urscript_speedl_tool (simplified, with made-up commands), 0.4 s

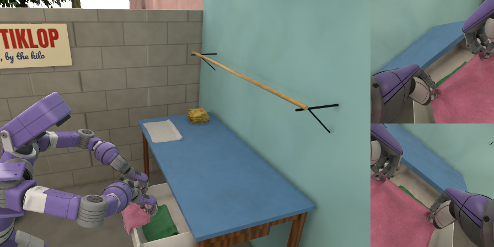R -159 996 1081, 3 100 1, 91 -3 42, 0, tips 19 44 122, 20 59 125, 4 55 124, -13 53 122. L -216 995 1244, 3 100 1, -97 4 -25, 0, tips 17 -43 123, 24 -58 125, 4 -57 125, -13 -52 121. Base. Camera 1804, 1 42 91, 100 -3 0

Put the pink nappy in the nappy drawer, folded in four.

right: speedl(in_tool([-0.005, 0.041, 0.063, -0.04, 0.00, 0.00]), a=5)
right: rq_move(255)
right: set_thumb([0.000, 0.000, 0.000])
right: set_index([0.000, 0.000, 0.000])
right: set_middle([0.000, 0.000, 0.000])
right: set_ring([0.000, 0.000, 0.000])
left: speedl(in_tool([-0.003, -0.040, 0.064, 0.03, 0.01, 0.00]), a=5)
left: rq_move(255)
left: set_thumb([0.000, 0.000, 0.000])
left: set_index([0.000, 0.000, 0.000])
left: set_middle([0.000, 0.000, 0.000])
left: set_ring([0.000, 0.000, 0.000])
set_base([0.000, 0.000, 0.000])
